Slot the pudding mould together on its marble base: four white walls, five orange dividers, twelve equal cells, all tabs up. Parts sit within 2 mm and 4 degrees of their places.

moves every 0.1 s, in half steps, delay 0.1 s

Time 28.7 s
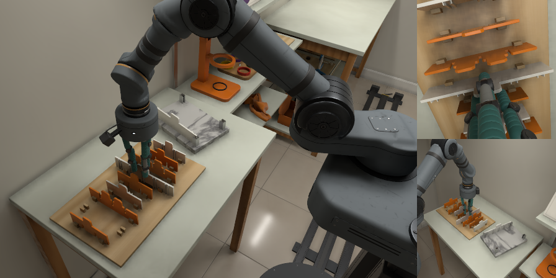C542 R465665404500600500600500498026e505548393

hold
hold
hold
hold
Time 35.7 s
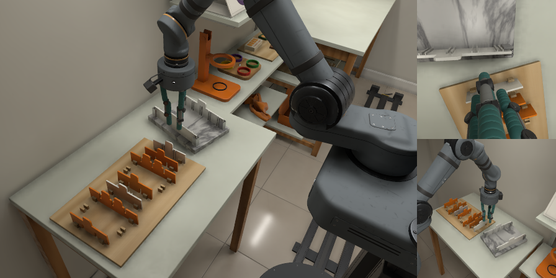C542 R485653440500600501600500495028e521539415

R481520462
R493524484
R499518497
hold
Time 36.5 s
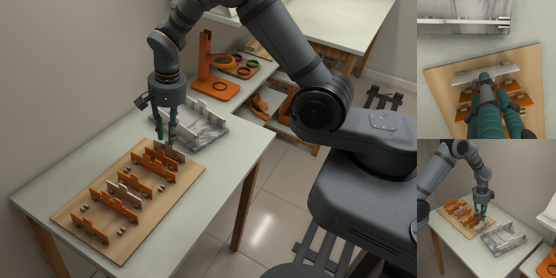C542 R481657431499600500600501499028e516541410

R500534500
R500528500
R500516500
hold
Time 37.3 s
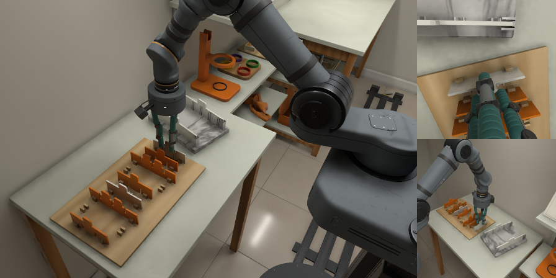C542 R481664431501600500600499499026e513545412

hold
hold
hold
hold
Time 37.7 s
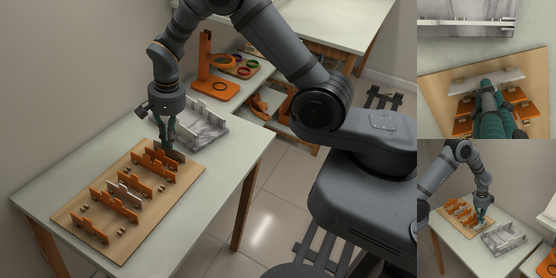C542 R481664431501600500600499499009e513545412

hold
hold
hold
R500480500
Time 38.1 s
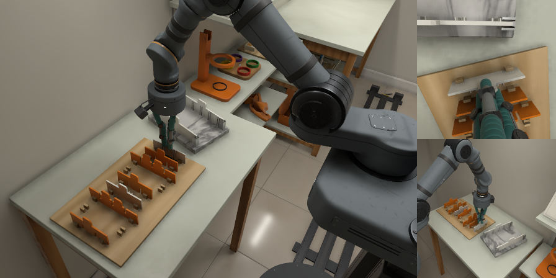C542 R481664431501600500600499499008e513545412

R500458500
R502440501
R501430503
R500426512
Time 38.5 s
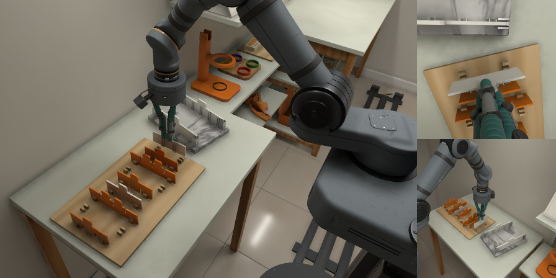C542 R481656431500600500600500499008e517541410

R499432528500494500500
R499454558499470502500
R499478584501444503500
R498494598500430504500
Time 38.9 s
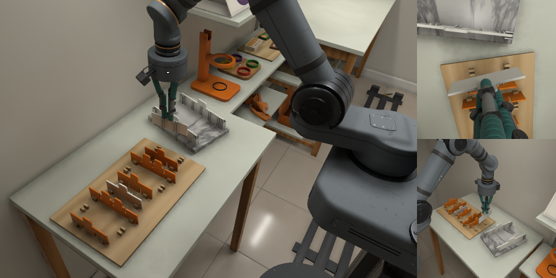C542 R481642440500600501599500514008e523535412

R498500600501426506500
R499500599500424507500
R500500597500424507500
R500500597498424506500
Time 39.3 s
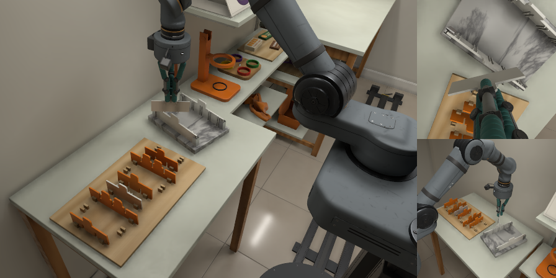C542 R481641461496600499576503565008e525541427

R499500596498424506500
R500502590498432506500
R499504577500446504500
R497512553501468503500
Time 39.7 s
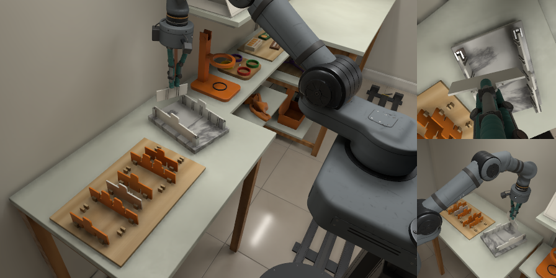C542 R482642481495600495534507594008e527553443

R497518527
R496512510
R498502503502500501500
hold
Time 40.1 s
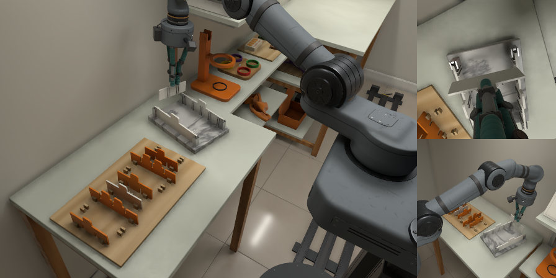C542 R481644486494600494525507597008e526562449

R500500500
hold
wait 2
R500510500
R498520499
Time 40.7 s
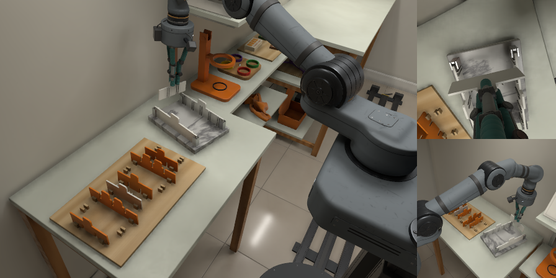C542 R481644487494600495525507597008e526561449

R498524499
R499522502
R502518501
R501514503
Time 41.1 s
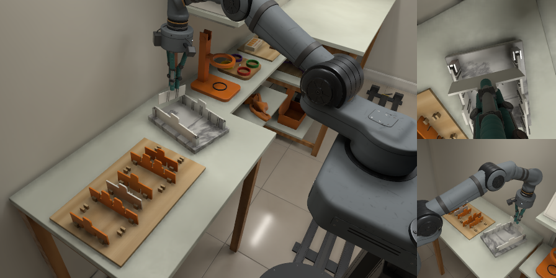C542 R481648486494600495525507597008e526563450

R502510504502498501500
R502510504503498499500
R502510501504500498500
R499510497506500494500
